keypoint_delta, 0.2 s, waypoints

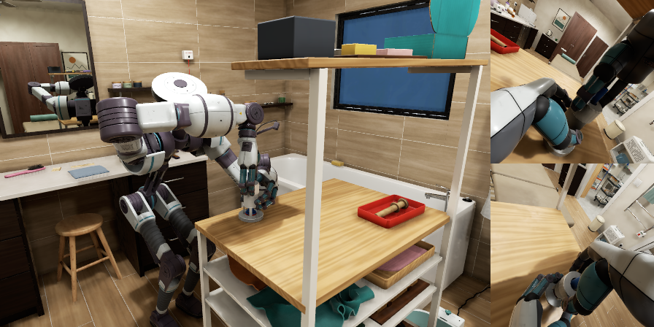R 15 392 1072, 4 98 18, -23 18 -96, 57, tips 21 18 153, 30 96 155, 5 95 154. L 15 453 1079, -57 40 -71, -78 0 63, 45, tips 23 -25 153, 30 -90 155, 6 -91 155. Camera 519, -1 28 96, 100 2 0

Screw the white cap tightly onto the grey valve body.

R505500499476498516507502488t500493500i500508500m501509500 L500500500511500491489501509t502474494i500516497m500508498
